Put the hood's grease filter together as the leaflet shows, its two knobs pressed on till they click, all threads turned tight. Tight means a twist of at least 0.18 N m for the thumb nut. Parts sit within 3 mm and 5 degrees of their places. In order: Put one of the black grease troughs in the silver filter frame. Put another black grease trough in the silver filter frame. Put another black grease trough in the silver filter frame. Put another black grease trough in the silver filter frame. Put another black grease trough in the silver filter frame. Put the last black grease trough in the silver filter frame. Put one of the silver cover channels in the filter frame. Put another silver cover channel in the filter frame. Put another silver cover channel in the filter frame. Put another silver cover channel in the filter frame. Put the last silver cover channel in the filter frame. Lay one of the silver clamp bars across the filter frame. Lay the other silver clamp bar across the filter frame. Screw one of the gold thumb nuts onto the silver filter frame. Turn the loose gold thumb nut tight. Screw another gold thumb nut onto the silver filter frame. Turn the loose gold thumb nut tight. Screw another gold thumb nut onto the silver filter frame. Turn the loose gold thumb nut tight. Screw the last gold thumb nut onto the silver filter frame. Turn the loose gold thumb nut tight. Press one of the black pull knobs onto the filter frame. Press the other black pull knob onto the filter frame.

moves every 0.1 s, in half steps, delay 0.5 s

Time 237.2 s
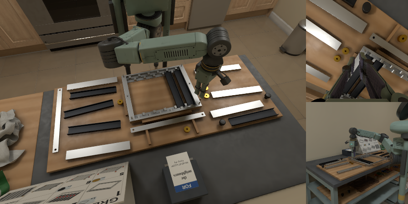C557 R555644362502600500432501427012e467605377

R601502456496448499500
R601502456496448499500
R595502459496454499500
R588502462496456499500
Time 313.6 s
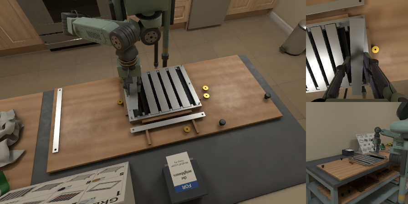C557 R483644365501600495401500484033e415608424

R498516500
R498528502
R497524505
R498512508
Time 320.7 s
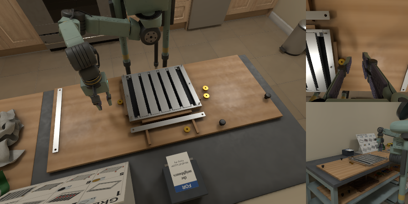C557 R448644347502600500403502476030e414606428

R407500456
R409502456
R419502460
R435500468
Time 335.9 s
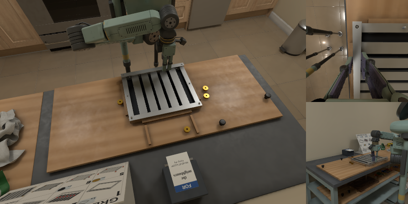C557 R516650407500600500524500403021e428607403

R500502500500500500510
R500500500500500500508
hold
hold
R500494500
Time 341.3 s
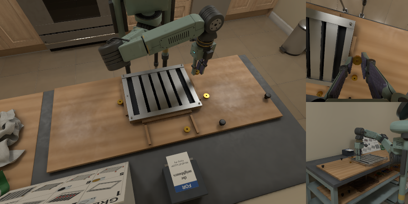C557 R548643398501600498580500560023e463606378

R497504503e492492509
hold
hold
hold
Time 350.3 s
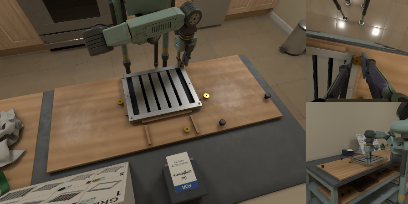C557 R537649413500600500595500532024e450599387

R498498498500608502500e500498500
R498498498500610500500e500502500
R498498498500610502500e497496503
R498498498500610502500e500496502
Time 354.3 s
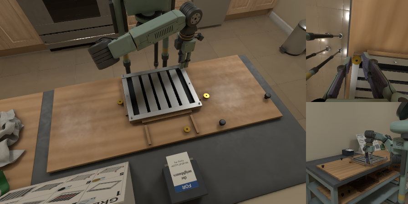C557 R537649412500600500551500414031e455609381

R500500500500392500500e500500500
R500500500500394500500e502502498
R500500500500392500500e500496502
R500500500500394500500e500500500
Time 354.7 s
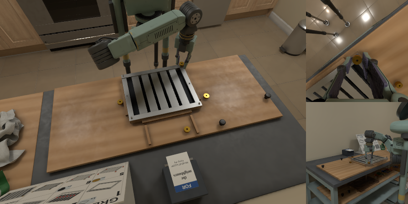C557 R537649412500600500597500477031e455609381

R500500500500394500500e498498502
R500500500500392500500e500500500
R500500500500394500500
R500500500500406500489e526548473
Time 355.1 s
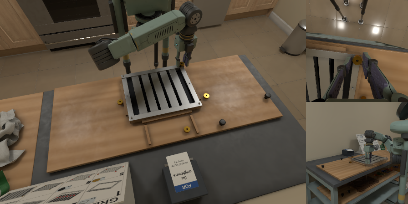C557 R537649412500600500584500555031e455609381

R500500498500482500500
R500500500500560500500
R500500500498602502500e467428540
R500500500500610502500
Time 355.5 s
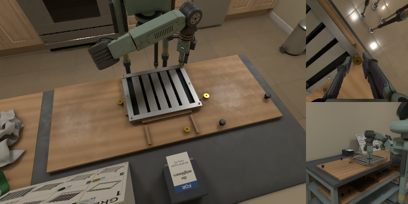C557 R536649412500600500529500596031e454609381

R500500498500608500500e476444538
R498500498500610500500e484468525
R498500498498608500500e496488509
R498500498500610500500e499496506
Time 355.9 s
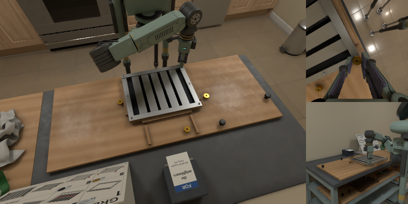C557 R537649412500600500542500591024e454607382

R498500498500608500500e500500502
R498498498500610502500e501504496
R498498498500608502500e502500498
R498498498500608502500e499490506
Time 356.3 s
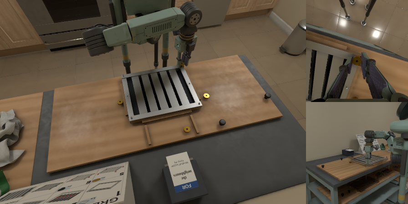C557 R537649412500600500594500533024e450599387

R498498498500610502500e499490506
R498498498500608502500e498496502
R498498498500608500500e500500500
R498498500500610502500e500500498
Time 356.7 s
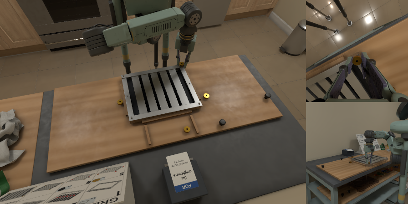C557 R537649412500600500594500466024e450599387

R498498500500610502500e500498500
R498498500500608502500e501504496
R498498500500608500500e498500502
R498498500500610500500e500498502
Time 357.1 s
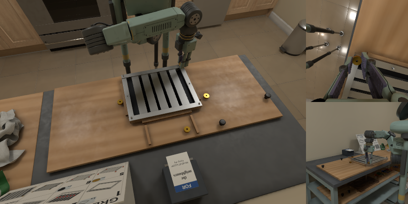C557 R537649412500600500532500405024e450598388

R498498500500610502500e500496502
R498498500500608502500e500498500
R498498500500608500500e500502498
R498498500500606500500e500500500
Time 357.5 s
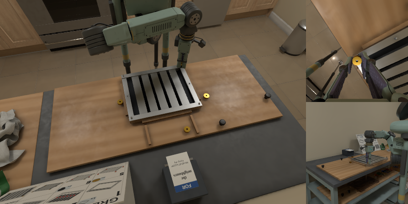C557 R537649412500600500454500411024e450599388

R498498500500608500500e500502498
R498498500500610500500e500498502
R498498500502606500500e496492507
R498498500502600500500e491470525
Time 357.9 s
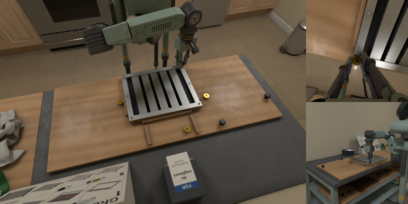C557 R537649412500600500407500462024e450598388

R500498500500564500500
hold
R500498500500504500500
hold
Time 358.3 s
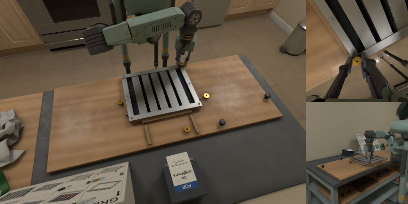C557 R537649412500600500412500548024e450598388

hold
hold
hold
hold
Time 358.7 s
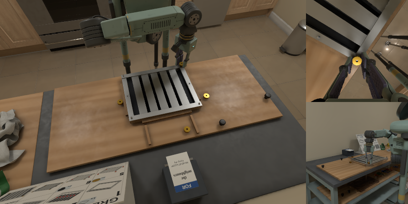C557 R537649412500600500430500571024e449594391

R500496500
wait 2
R500496500500456500510e512532474
R500496500500410500507
R500498500500394500500
R500500500500394500500
R500500500498394500500e518542473
R500502500498394502500e508510491
R500500500500394502500e500492502
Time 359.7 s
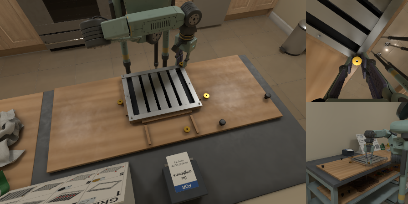C557 R537649412500600500416500554028e451600387

R500500500500392500500e500496502
R500500500500396500500e495496503
R500500500500394500500e500500500
R500500500500392500500e503506497
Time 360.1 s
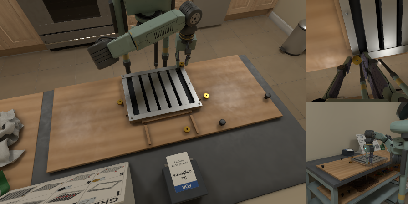C557 R537649412501600500402501479031e455609381

R500500500500394500500e500502498
R500500500500392500500e497494503
R500500500500394500500e498498502
R500500500500394500500e498498502
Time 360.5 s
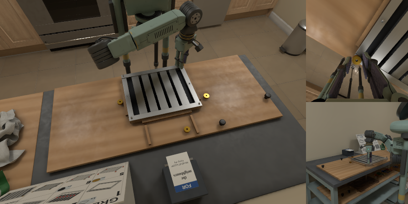C557 R537649412500600500447500415031e454608381

R500500500500394500500e500500500
R500500500500392500500e503506497
R500500500500392500500e501506496
R500500500500392500500e498496502
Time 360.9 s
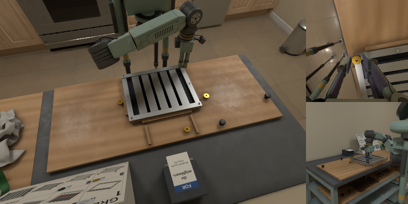C557 R537649412500600500515500401031e454608381

R500500500500392500500e497494503
R500500500500392500500e503506497
R500500500500394500500e502504498
R500500500500396500500e500500500
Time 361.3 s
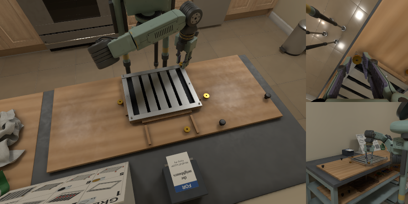C557 R537649412500600500586500449031e455609380

R500500500500392500500e498498502
R500500500500394500500e497494503
R500500500500392500500e498496502
R500500500500394500500e508514491
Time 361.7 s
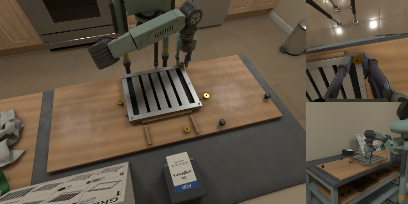C557 R537649412500600500599500517031e455609380

R500500500500408500489
R500500500500480500500e503506497
R500500500500560500500
R498500500498600502500e464428543
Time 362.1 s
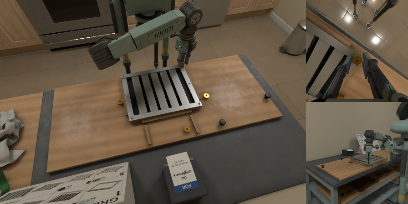C557 R537649412500600500549500587031e454609381

R498500500500608500500
R498500500500612500500e480450537
R498500500500610500500e496486511
R498500500500608502500e502494502
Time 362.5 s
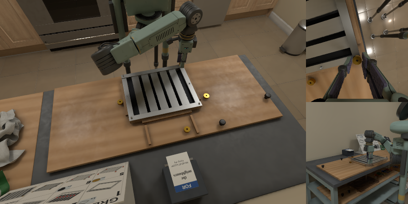C557 R537649412500600501516499599024e454609381

R500498500500608502500e501500496
R500498500500606500500e500498502
R500498500500608500500e498500500
R500498500500608500500e498498502
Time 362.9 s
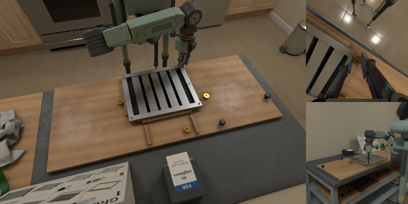C557 R537649412500600500581500559023e450599387

R500498500500608500500e498500500
R500498500500608500500e500502498
R500498500500608500500e500502498
R500498498500604500500e500502498
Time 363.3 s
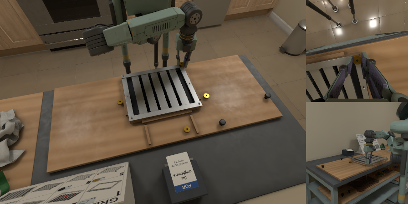C557 R537649412500600500599500484023e450599387

R500498498500606500500e497496503
R500498498500606500500e500498502
R500498498500608500500e500498502
R500498498500608500500e500498500
